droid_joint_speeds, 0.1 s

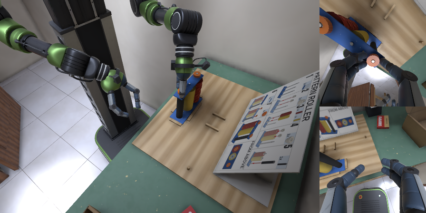R joints -23 -39 121 41 -35 72, 357 -101 170, 71 0 -70, 0 -100 0, 38, tips 0 -28 146, 12 27 147, -12 27 146. L joints -15 -10 116 20 -72 149, 427 87 184, -1 0 -100, 69 -72 -1, 28, tips 0 24 145, 12 -21 146, -12 -20 146. Torso joints 834. Base. Camera 737 -282 687, -48 40 -78, 67 74 -4

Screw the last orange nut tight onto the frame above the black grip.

[0.00, 0.00, 0.00, 0.00, 0.00, 0.00, 0.70, 0.000, 0.000, 0.000, 0.000, 0.000, 0.000, 0.000, 0.000, 0.000, 0.00, 0.00, 0.00, 0.00, 0.00, 0.00, 0.94, 0.000, -0.102, -0.035, 0.000, 0.082, -0.028, 0.000, 0.080, -0.028, 0.000, 0.000, 0.000, 0.00]
